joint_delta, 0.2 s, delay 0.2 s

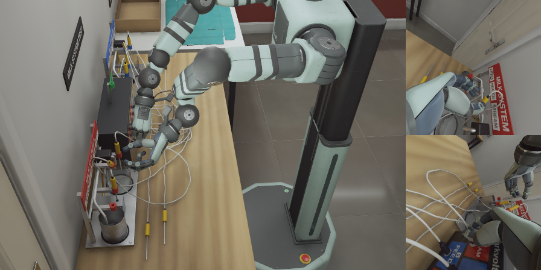R joints 98 -14 23 59 -12 -14 -79, 566 112 94, 31 0 -95, -1 100 -1, 0, tips 19 34 104, 16 45 106, 5 36 59, -8 32 50. L joints 102 17 38 101 83 54 164, 581 293 208, 100 6 -6, 8 -82 57, 22, tips 13 -22 104, 20 -56 105, 5 -56 105, -9 -34 56. Torso joints 834. Base. Camera 437 1112 1039, -6 -73 -68, -100 7 1

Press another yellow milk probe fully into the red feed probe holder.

R487503496457502486498500t495516493i500488496m500500500r500500501 L499500500493490499488500t500500500i500500500m500500500r500500499 B500500500
